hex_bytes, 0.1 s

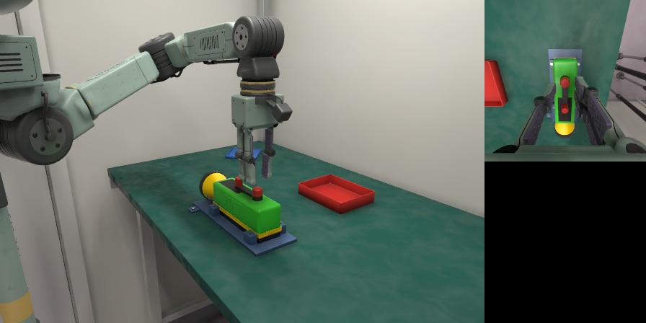R 25 236 657, 0 100 0, -84 0 -54, 33. Base. Camera 376, 0 31 95, 100 2 0

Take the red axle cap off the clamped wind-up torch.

8007FE87681681D7F9B9E800800800
